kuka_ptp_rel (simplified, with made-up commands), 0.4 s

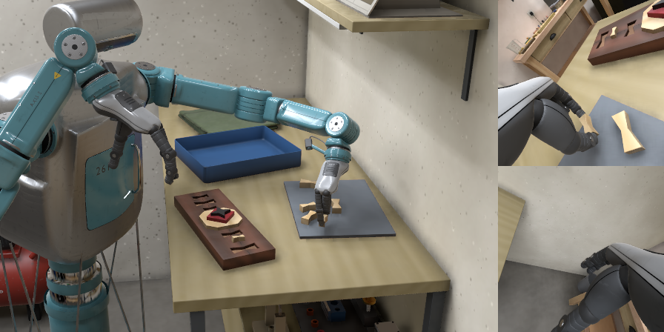R joints 98 60 -34 114 79 -115 42, 462 -329 1154, 0 0 -100, 100 0 0, 96, tips 15 -12 123, 21 106 124, 4 106 125. L joints 88 28 -73 50 110 -74 -69, 634 182 863, 0 -2 -100, -11 99 -2, 16, tips 15 -26 125, 15 -69 125, 7 -43 64. Torso joints 222. Base. Camera 1051 -1198 1588, -38 84 -38, 91 41 1

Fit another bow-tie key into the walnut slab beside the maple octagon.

R: PTP_REL {A1 0.32, A2 -0.17, A3 -0.01, A4 -0.22, A5 0.00, A6 -0.22, A7 -0.06}
L: PTP_REL {A1 2.24, A2 7.99, A3 -1.04, A4 19.15, A5 3.41, A6 -4.02, A7 2.97}
L: GRIP(1.2)
L: SET_middle({middle_x 0.0, middle_y -1.0, middle_z -0.5})
SET_torso({t1 -1.4})
